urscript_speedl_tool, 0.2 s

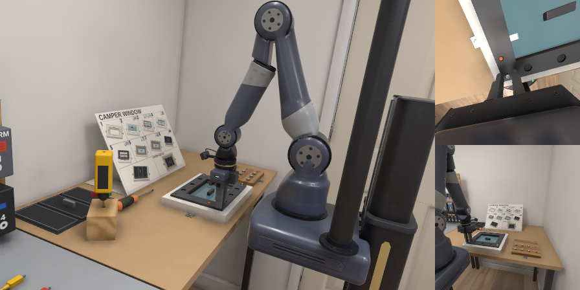R 58 430 929, 1 100 0, 39 0 92, 20. Base. Camera 481, 3 25 97, 99 -11 0

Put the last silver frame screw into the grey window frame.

speedl(in_tool([-0.002, 0.000, -0.015, 0.00, 0.00, 0.00]), a=5)
rq_move(209)
set_base([0.000, 0.000, 0.00])
